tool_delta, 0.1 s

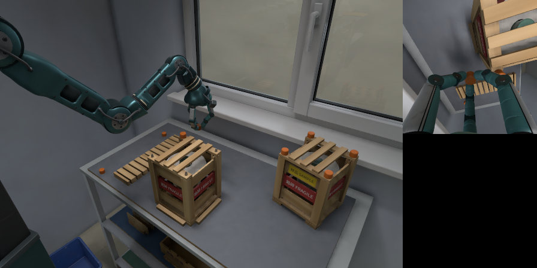R -30 512 883, -2 100 -2, -100 -3 -9, 19, tips 0 -16 152, 16 9 152, -16 9 152. Base. Camera 775, -2 53 85, 100 4 0

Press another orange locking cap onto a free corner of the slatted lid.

R550479487501500513485t500508496i488493494m511493494 B500500500
